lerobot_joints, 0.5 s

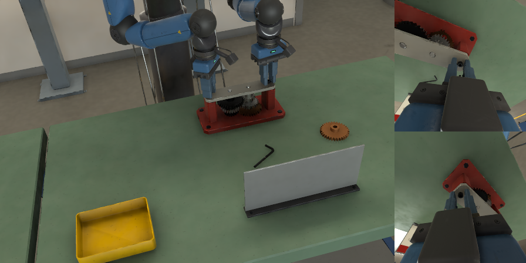R joints -26 -8 118 0 -110 168, 350 -85 117, 0 0 -100, -61 79 0, 22. L joints -20 0 110 0 -110 -168, 406 98 116, 0 0 -100, 14 99 0, 18. Torso joints 845. Base. Camera 1275 -585 807, -70 34 -63, 50 86 -10
{"right_j1.pos": -25.8, "right_j2.pos": -7.5, "right_j3.pos": 117.8, "right_j4.pos": 0.0, "right_j5.pos": -110.4, "right_j6.pos": 168.2, "right_grip.pos": 23, "left_j1.pos": -19.9, "left_j2.pos": -0.2, "left_j3.pos": 110.1, "left_j4.pos": 0.0, "left_j5.pos": -110.1, "left_j6.pos": -168.0, "left_grip.pos": 20, "t1.pos": 845.0, "forward.pos": 0.0, "left.pos": 0.0, "turn_left.pos": 0.0}

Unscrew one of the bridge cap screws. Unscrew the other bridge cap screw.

{"right_j1.pos": -25.8, "right_j2.pos": -7.6, "right_j3.pos": 117.9, "right_j4.pos": 0.0, "right_j5.pos": -110.4, "right_j6.pos": 168.1, "right_grip.pos": 7, "left_j1.pos": -19.8, "left_j2.pos": -0.2, "left_j3.pos": 110.1, "left_j4.pos": 0.0, "left_j5.pos": -110.0, "left_j6.pos": -167.9, "left_grip.pos": 7, "t1.pos": 845.0, "forward.pos": 0.0, "left.pos": -0.1, "turn_left.pos": 0.0}
